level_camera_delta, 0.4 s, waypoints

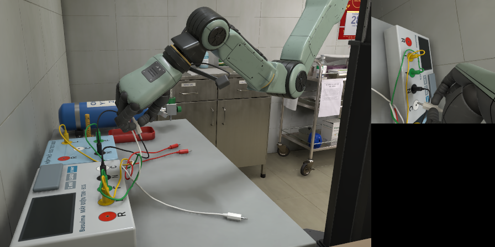R -115 212 684, -37 82 43, -70 6 -71, 0, tips 22 42 128, 25 67 131, 8 54 76, -13 51 68. Base. Camera 385, 0 29 96, 100 0 0

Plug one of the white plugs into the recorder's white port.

R428504515524508531501t503518490i504483489m500500501r500500500 B500500500
